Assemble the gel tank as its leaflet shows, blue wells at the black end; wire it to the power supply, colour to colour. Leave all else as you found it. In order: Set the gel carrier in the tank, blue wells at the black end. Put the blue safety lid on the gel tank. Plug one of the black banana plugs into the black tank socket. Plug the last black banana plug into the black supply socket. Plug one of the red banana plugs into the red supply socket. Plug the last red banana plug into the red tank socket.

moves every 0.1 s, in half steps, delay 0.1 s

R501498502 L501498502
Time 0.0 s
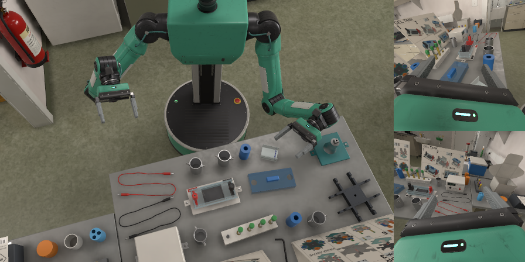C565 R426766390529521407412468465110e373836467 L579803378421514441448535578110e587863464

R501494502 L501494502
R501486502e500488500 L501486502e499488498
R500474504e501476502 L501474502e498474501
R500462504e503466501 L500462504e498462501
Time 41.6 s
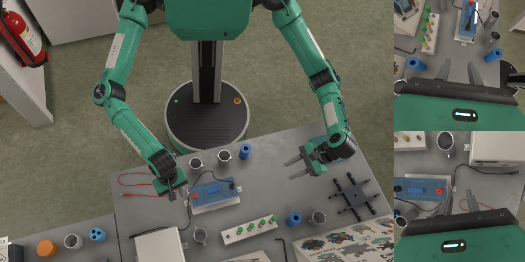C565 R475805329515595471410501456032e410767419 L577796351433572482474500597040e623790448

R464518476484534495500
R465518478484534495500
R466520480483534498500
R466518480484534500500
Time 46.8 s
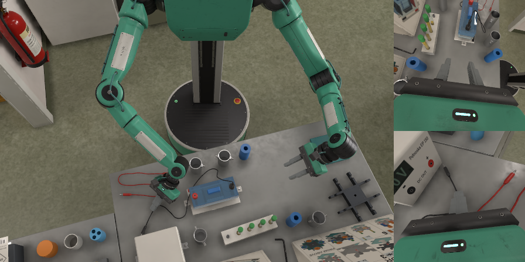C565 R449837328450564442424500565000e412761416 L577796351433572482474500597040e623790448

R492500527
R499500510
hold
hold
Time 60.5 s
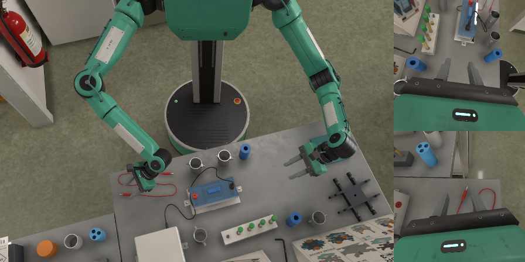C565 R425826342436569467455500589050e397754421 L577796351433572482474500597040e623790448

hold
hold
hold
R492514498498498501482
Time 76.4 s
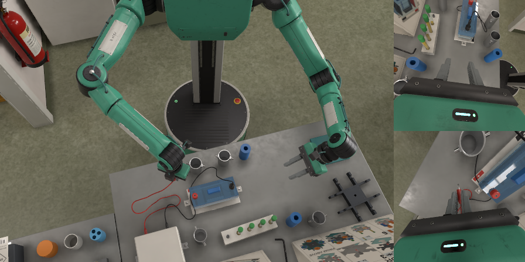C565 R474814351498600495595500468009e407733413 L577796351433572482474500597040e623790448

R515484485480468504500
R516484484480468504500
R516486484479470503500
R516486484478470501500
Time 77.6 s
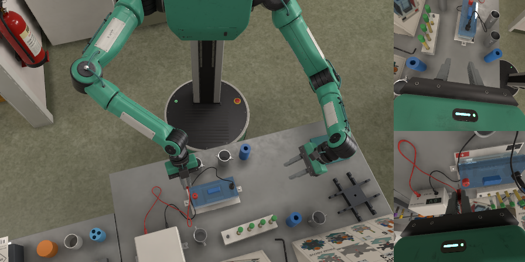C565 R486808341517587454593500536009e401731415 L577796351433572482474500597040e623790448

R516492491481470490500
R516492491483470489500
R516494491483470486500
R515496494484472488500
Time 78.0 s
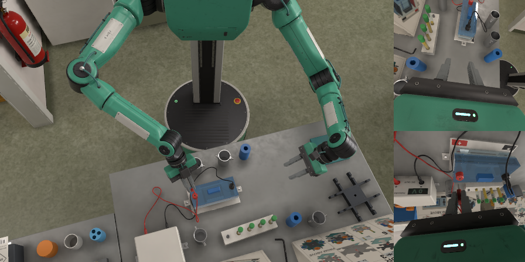C565 R490806338535578448582500557009e397734418 L577796351433572482474500597040e623790448

R511508499488478491500
R505520502494486494500
R501514502496494497500
R501504502
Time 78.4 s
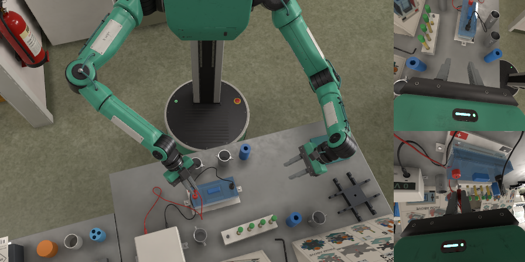C565 R492808337549571449572500570009e395738419 L577796351433572482474500597040e623790448

hold
hold
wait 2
R497498502
R497496502
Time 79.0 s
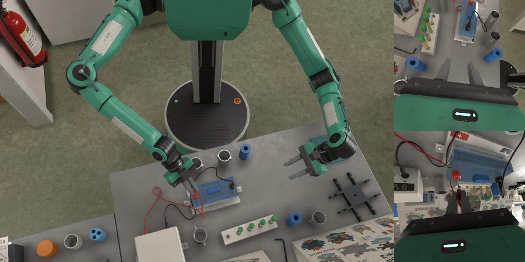C565 R493809337550570449571501570009e395738419 L577796351433572482474500597040e623790448

hold
R499498503
hold
hold
R497504504499500498500
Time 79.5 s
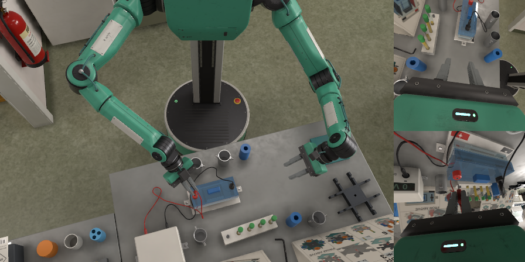C565 R492809336550570449571501570009e395738419 L577796351433572482474500597040e623790448

R496510505
R497512504499500498500
R499510503
R499508503
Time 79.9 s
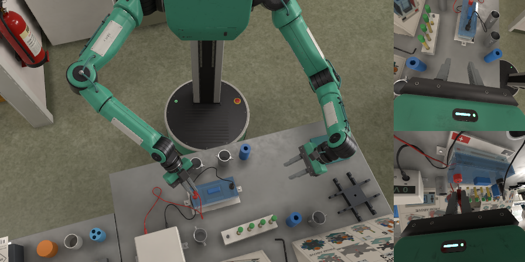C565 R492811336550569449571500570009e395740419 L577796351433572482474500597040e623790448

R499506503
R499506503
R499506503
hold
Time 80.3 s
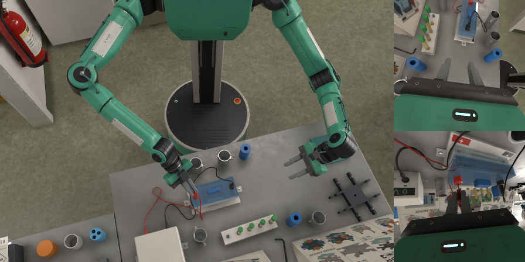C565 R492813336551569448571500570009e395741419 L577796351433572482474500597040e623790448

hold
hold
hold
R498506501
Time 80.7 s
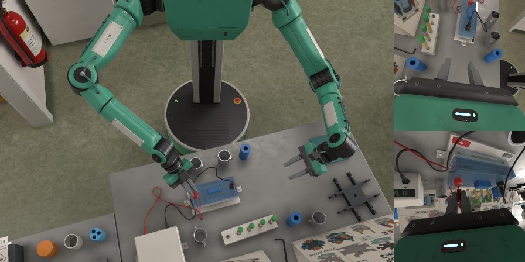C565 R492814337550570449571500570009e395741419 L577796351433572482474500597040e623790448

R499512503
R498518501e508508498
R498518501e512504493
R498520501e510512497
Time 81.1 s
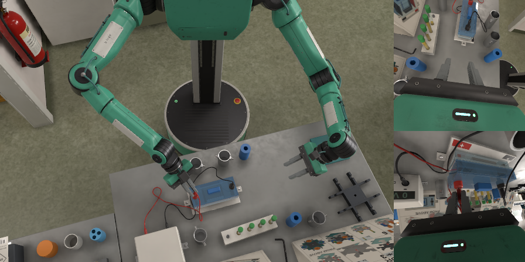C565 R492815337551569448571500570009e395742419 L577796352433572482474500597040e623790448

R498522501e510514497
R498520501e510512497
R498524501e510514497
Re510510497
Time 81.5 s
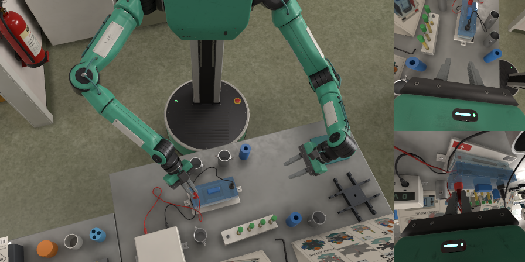C565 R492816337551568448571500570009e396744419 L577796352433572482474500597040e623790448

hold
R498518501
R498510501
hold
hold
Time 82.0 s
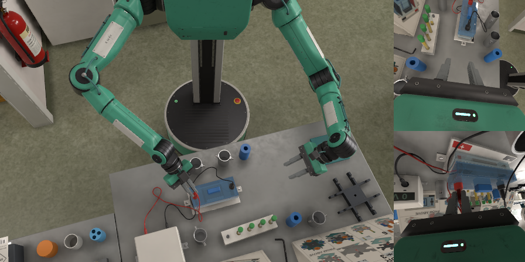C565 R492816337551568448571500570009e396744419 L577796352433572482474500597040e623790448

hold
hold
R498502501
R498496501
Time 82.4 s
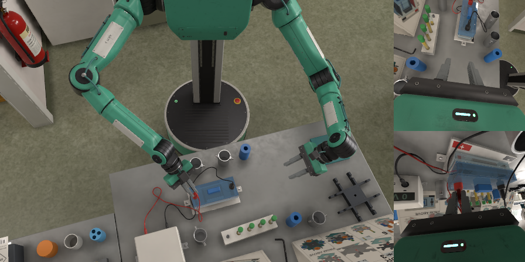C565 R492816337551569448571500570009e396744419 L577796352433572482474500597040e623790448

R498494501
hold
hold
R498494501498500501540
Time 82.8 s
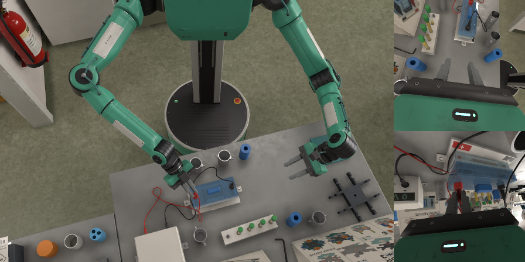C565 R492816337550570449571500570009e396743419 L577796351433572482474500597040e623790448

R498494501498500501540
R499498503500502500539
hold
hold
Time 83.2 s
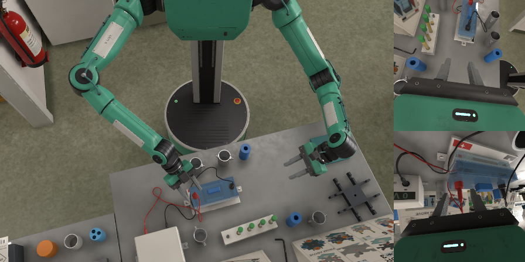C565 R492816336550570448572500569060e396743419 L577796351433572482474500597040e623790448

R498498505
R492490511
R484476520
R475462530
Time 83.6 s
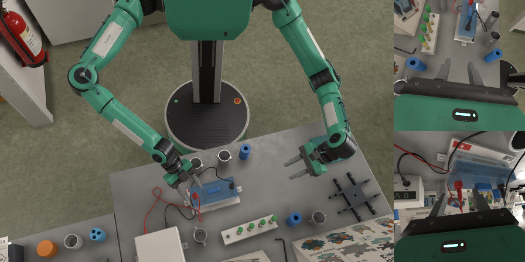C565 R491815337550570448572500570060e395742419 L577796351433572482474500597040e623790448

R471452539
R475444550
R485436563
R492436568e460468527
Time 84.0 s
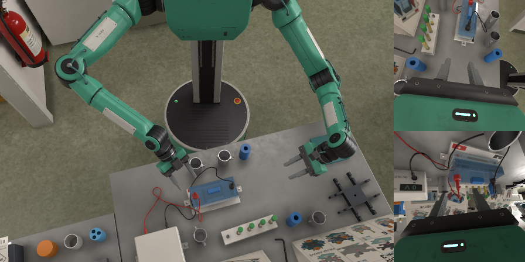C565 R486804347550569448572500569060e385737424 L577796351433572482474500597040e623790448

R497436568e465466524
R498442563e470474524
R499452551e477482517
R498470533e488486511 Le496496497
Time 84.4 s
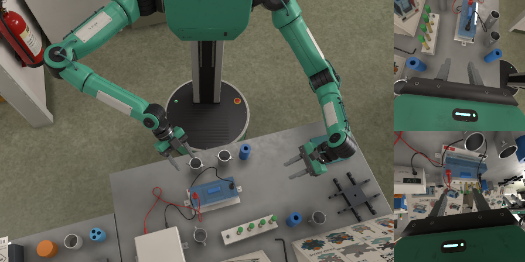C565 R485791360550569448572501569060e377731431 L577796351433572482474500597040e623790448

R499488514499498498500e497494502
Re502500499 Le497506495
R500498500500500500500
hold
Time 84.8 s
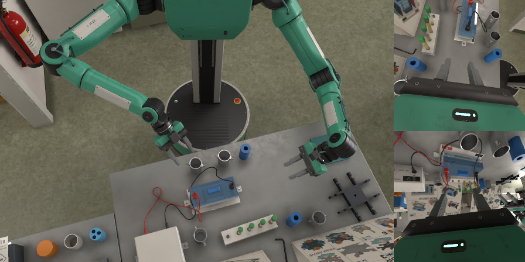C565 R484789363550569448572500570060e375729432 L577797351433572482474500597040e623789448

hold
hold
hold
hold
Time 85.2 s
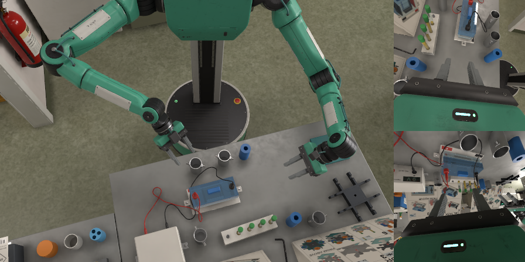C565 R484788363550569448572500570060e375729432 L577796351433572482474500597040e623790448

hold
hold
hold
hold
